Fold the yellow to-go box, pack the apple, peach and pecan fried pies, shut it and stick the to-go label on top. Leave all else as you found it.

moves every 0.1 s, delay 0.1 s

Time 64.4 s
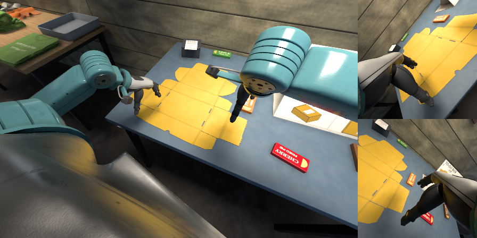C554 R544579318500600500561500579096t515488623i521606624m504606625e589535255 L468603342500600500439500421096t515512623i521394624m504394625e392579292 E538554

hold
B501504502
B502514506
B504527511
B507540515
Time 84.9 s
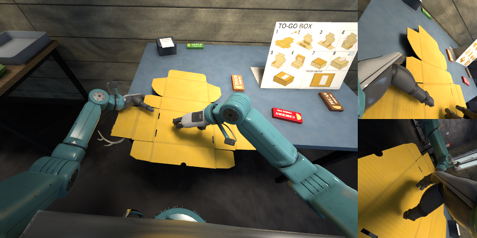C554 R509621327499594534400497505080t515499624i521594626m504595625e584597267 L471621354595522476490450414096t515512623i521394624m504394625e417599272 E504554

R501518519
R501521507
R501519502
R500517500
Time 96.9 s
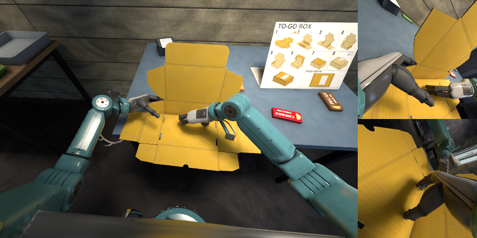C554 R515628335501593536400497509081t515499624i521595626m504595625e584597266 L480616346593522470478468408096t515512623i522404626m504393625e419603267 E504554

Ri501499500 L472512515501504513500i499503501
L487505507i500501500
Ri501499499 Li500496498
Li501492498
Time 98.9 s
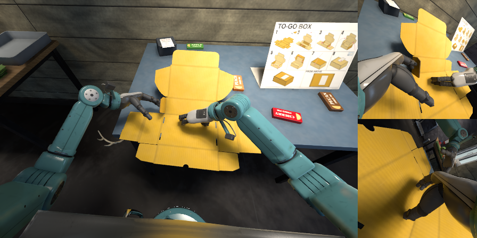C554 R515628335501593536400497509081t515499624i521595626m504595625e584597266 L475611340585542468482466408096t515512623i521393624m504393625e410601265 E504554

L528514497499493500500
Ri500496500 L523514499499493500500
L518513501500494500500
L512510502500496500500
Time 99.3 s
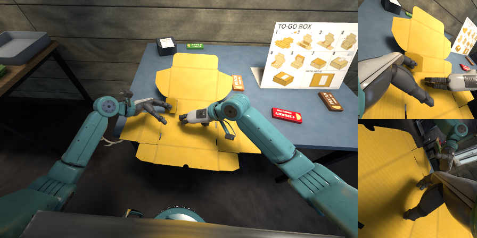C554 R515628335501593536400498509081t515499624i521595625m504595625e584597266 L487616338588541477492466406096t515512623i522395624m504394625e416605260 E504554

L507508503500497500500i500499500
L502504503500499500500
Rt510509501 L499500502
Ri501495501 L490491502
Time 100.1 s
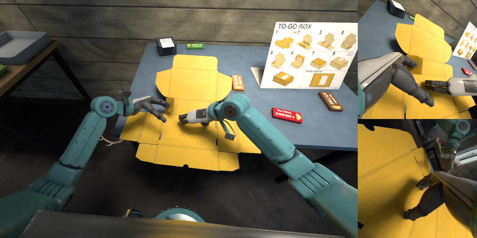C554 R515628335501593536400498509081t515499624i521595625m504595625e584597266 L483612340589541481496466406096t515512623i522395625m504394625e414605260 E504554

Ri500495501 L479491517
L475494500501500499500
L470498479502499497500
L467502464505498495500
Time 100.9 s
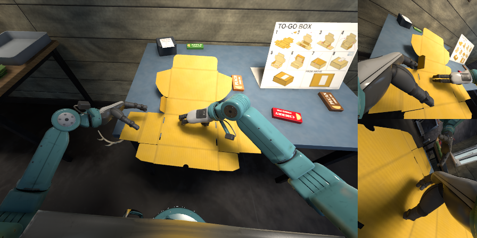C554 R515628335501593536400497509081t515499624i521595626m504595625e584597266 L461609326593534488496476403096t515512623i522396625m504394625e401604239 E504554

L486513447508498492500
L486513448509497492500
L487514448509497492500
L494517449508498492500
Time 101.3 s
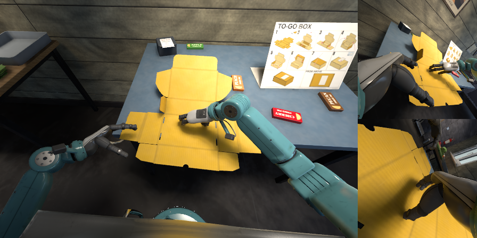C554 R515628335501593536400497509081t515499624i521595626m504595625e584597266 L454613304597525496498489401096t515512623i522396625m504394625e405602210 E504554

L504521450508498492500
L514525453508498492500e527487463
L522528457508498491500e517486473
Rt510511501 L527535468508498492500e513496489
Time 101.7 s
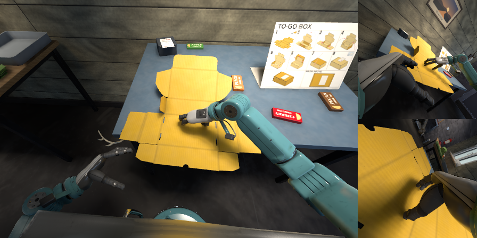C554 R515628335501593536400497509081t515499624i521595626m504595625e584597267 L455621283599514502502502400096t515512623i522396625m504394625e418597190 E504554

L532541481509498492500e513508505
L538541496509498492500e512518520
L543535507508498493500e517523528
Ri500494500 L547523514508498494500e527522528
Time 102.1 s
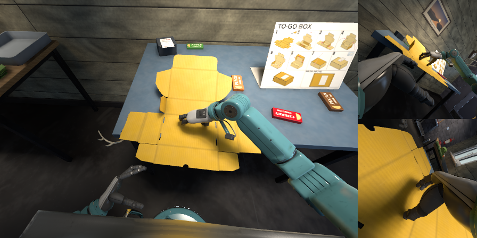C554 R515628335501593536400497509081t515499624i521594626m504595625e584597266 L468636273600501507507515401096t515512623i522396625m504394625e424600191 E504554

L549512517507498494500e534518525
L545503513504498496500e530510516
Rt510512501i501494501 L537499507e518504507
L522490503500500501500e501499497
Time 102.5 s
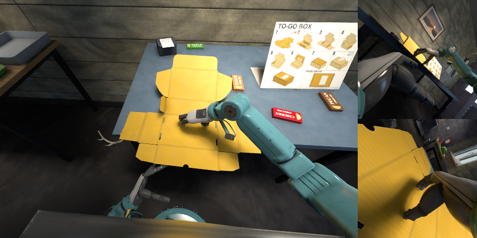C554 R515628335501593536400498509080t515499624i521594625m504595625e584597266 L488642279599491510512524404096t515512623i522396625m504394625e437607201 E504554

L508481501e492495489
L500474501500498505500e491489479
Ri501495501 L500468505500494510500e492485474
L499465514501492513500e485487480
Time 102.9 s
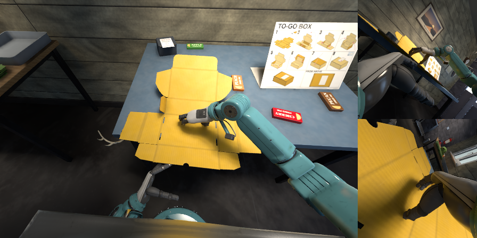C554 R515628335501593536400498509080t515499624i521594625m504595625e584597266 L494635280599494511512524404096t515512623i519396625m504394625e436605197 E504554

L498465523501492514500i503496499e479492492
L497471530500492513500i504494498e477499504
L497479534500491513500i504493498e474505516
R501515497 L496487533499494512500i504493498
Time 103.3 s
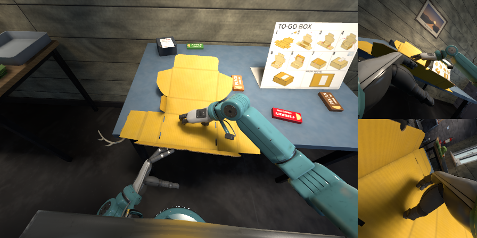C554 R515628336501593536400498509079t515500624i520593626m504595625e584597266 L493623288597514522517526405096t515512623i519398625m503395625e427601193 E504554

Ri502496500 L494493530497497509500i503494498m501496499
Rt509510501 L492498522498498506500m501495499
L493501513499499505500i499500500m500493499
Rt509510501 L490502498500499504500i498502501m499491499
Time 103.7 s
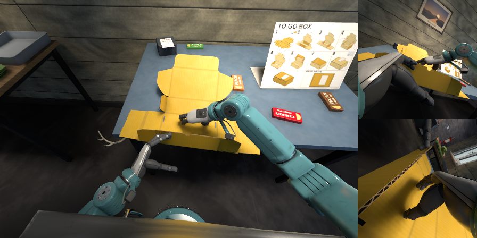C554 R515628335501593536400498510079t515500624i520593625m504595625e584597266 L491619299592528527520526405096t515512623i524391623m505399626e410603207 E504554

Rt510509501i502497501 L484503485501498504500i498503501m499490499
L481507476502499504500
L479513473503500503500m499494498
L471516478502500501500
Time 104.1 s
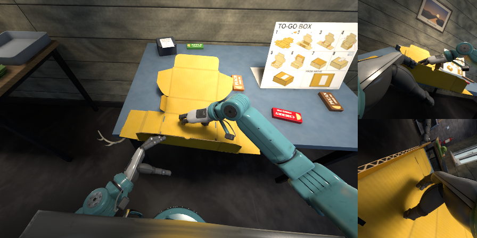C554 R515628335501593536400498509079t515500625i521593626m504595625e584597266 L485620294590532528519528406096t515512623i522394624m505393626e410599198 E504554

Rt510509501i503498500 L463517484m499498499
Rt510508501 L471512492500500500500
L487506497m500503501
Ri502499500 Lm500504501
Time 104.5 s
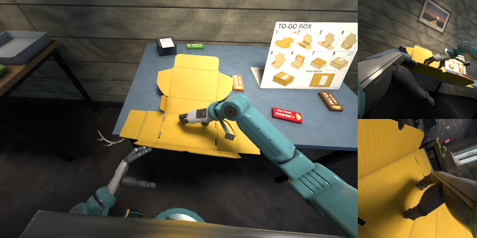C554 R515628335501593536400498510079t515500625i521593625m504595625e584597266 L473625286590533529519531407096t515512623i521394624m504389624e419594186 E504554

Lm501504501
Rt510507500
Ri502499501
Lm500501500
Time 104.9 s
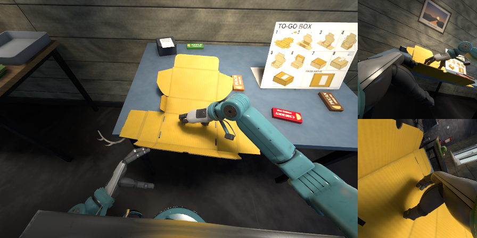C554 R515628335501593536400498510079t515500624i521593625m504595625e584597266 L472625286590533529519531407096t515512623i521394624m504393625e419594185 E504554

Ri502500501 L501502502
hold
Rt510506501 L500501502
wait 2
Ri502501500 L490506504500501500500e493502505
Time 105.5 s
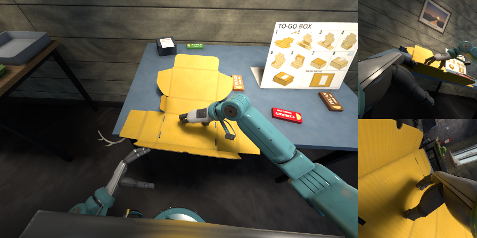C554 R515628335501593536400497509079t515500624i521593626m504595625e584597266 L472626286590533529519531407096t515512623i521394624m504394625e419594186 E504554

L479511508e489504510
Rt510505501 L474513510500502500500e489505512
Ri503502499 L476510510500502500500e490504512
L485500513
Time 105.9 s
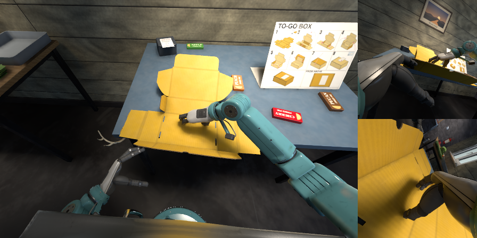C554 R515628335501593536400497509079t515500624i521593626m504595625e585597266 L465629289590533528518531407096t515512623i521394624m504394625e416595189 E504554

L495490517
L504486520
Ri502502500 L510485521
L516486521
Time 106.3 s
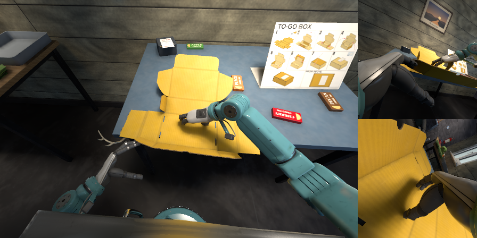C554 R515629336501593536400498510079t515500624i521594625m504595625e584597266 L462627295591533527517531406096t515512623i521395624m504394625e411597194 E504554

L521489519
L525493516i500499500
L527497512499501500500
Ri502503500 L526501507498507500500i500499500e485505527
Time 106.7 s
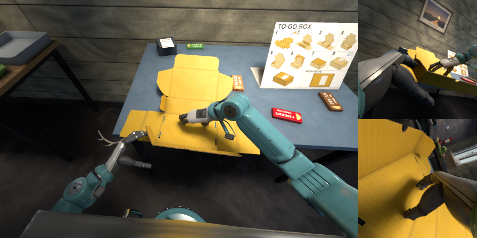C554 R515629336501593536400498510079t515500624i521594625m504595625e584597266 L470622303591532527517531406096t515512623i521394624m504394625e407600202 E504554

L523505502498513500500e479502533
L518509498497516500500e481500532
L514511496496516500500
L510511495497514501500
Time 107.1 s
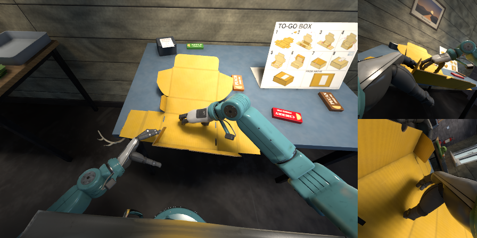C554 R515628335501593536400498509079t515500624i521594625m504595625e584597266 L480623303594533512502528404096t515512623i521393624m504394625e401601214 E504554

L506510495498512501500i500501500
L503508496498508500500
Rt510504501 L501505498498505500500
Ri501503500 L501502500499502500500
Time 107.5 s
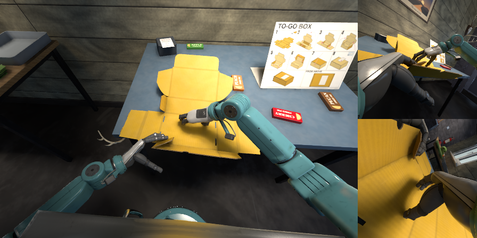C554 R515628335501593536400498509079t515501624i521594625m504595625e584597266 L483627300594533495486525404096t515512623i521394624m504393625e398601221 E504554

L499498503500499500500
L490489507m499501501
L480481509
L475481504
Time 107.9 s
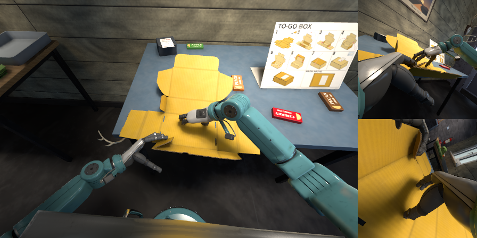C554 R515628335501593536400498509080t515500625i521595626m504595625e584597266 L481625301594533494486525404096t515512623i521394624m504393625e396600222 E504554

Rt510504500 L476485497m500501500
L476486494
Rt510503500 L476488496t500497501i500508502m501503500
L473496504503497498500t500492502i500514502m500508500
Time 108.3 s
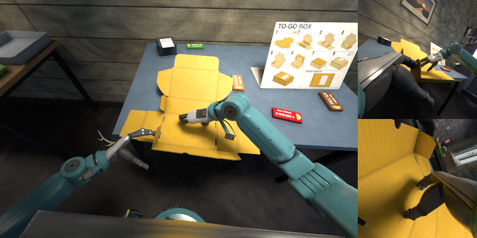C554 R515628335501593536400498509080t515500624i521595626m504595625e584597266 L471618300594533494486524404096t515512623i521394624m504394626e389594219 E504554

Ri502501500 L471506510506493496500t500489501i500516501m500511499e518510482
L471521505507492494500t500488501i500512500m500511500e530518479
L473534496508492494500t500490500i500511500m500512500e537520480
Rt511504501 L483544493508491494500t500490500i500505500m500512500
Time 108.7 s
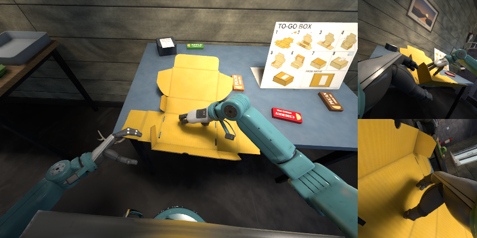C554 R515628335501593536400497509080t515500624i521595626m504595625e584597266 L459620302596529504494532405078t515501625i521411625m504405625e395596212 E504554

L495549496507491495500t500490500i500504500m500506500
Ri501501499 L509544508507492495500i500506500
L518534520507492495500t500501500i500501500m500502500
L520520525507492495500t500499500m500503500
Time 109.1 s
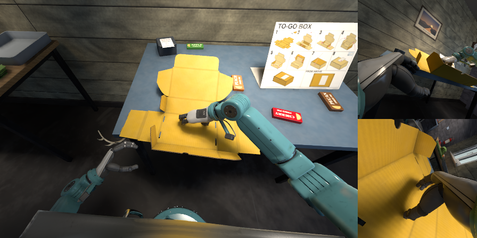C554 R515628335501593536400498509080t515500624i521595625m504595625e584597266 L456638301596519519509543410058t515490625i521418625m504415625e414606211 E504554

L516506524506493496500t500489499i500506499m500505499
L506489516502500499500t500500499i500499500m500501500
L497477508496507503500t500497500i500502500m500501500e474493499
Ri502500501 L496469508493513505500t500504500i500495500m500494501e457488501
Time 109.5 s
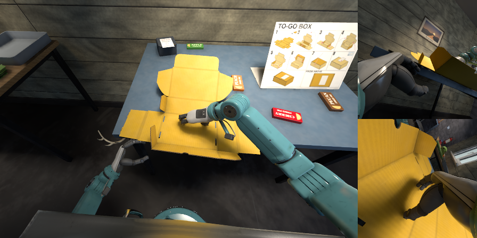C554 R515628335502593536400498509080t515500624i521595625m504595625e584597267 L462641310595511527519549415047t515484624i521422625m504423624e424611219 E504554

L500466511492516506500i501496500m500492500
L506470515491517506500i501494500m499489501
L511473516491516506500m500497500
Ri501500500 L517477514494511504500i501495500m500501500
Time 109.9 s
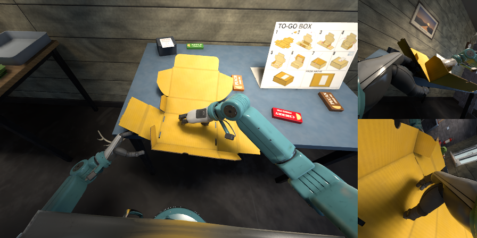C554 R515628335501593536400498509080t515500624i521595625m504595625e584597266 L462629312598521506497539408054t515488624i521420625m504417625e407606222 E504554

L522482511i501495500
Rt510505500 L525489509
L525494508
L516498506
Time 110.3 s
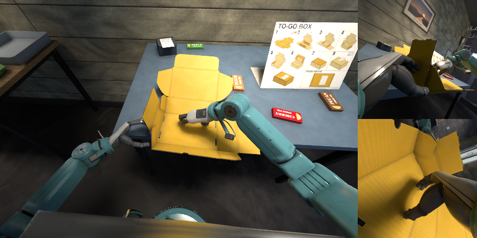C554 R515628335501593536400498509080t515500624i521595625m504595625e584597266 L470621317597524496487534407056t515488624i521416625m504417625e402604231 E504554

Rt510505501 L503500503i501499501
L490504503e495497502
L479508504i500501500
Rt510506501i501499500 L475514505
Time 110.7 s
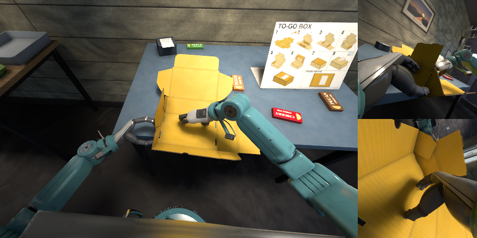C554 R515628335501593536400497509080t515500624i521595625m504595625e584597266 L472620318597524496487534407057t515489624i522415626m504417625e402605233 E504554

L475518504i499502500
L470510505
L466501506i500502500
L476498505
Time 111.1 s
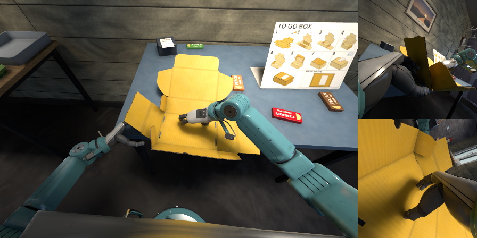C554 R515628335501593536400498509080t515500624i521595625m504595625e584597266 L460626320597524496487534407056t515489624i521416626m504417625e401604234 E504554

Ri502499501
Rt510507501
hold
L500501500
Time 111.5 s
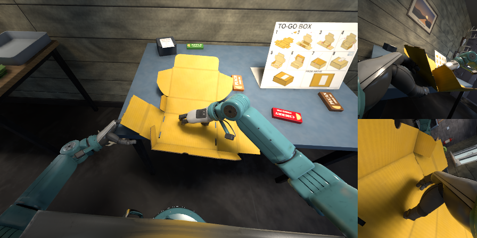C554 R515628335501593536400497509080t515500624i521595626m504595625e584597266 L454625321597524496487534407056t515489624i521418625m504417625e399603234 E504554

Ri501498500 L497501493
L494502485
L492502479
R501513498 L490502477e491493479
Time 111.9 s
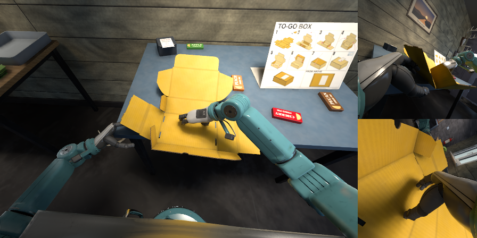C554 R515628335501593536400498509080t515500624i521595625m504595625e584597266 L452625316597524496487534407056t515489624i521418625m504417625e398602231 E504554

R501507498t510507501 L490501475
R502500498t510505501i502500500m500502500 L491499475
R508495495t510499501i502506500m500508500 L495494474
R514491493t508495500i500509500m500511500 L500489475
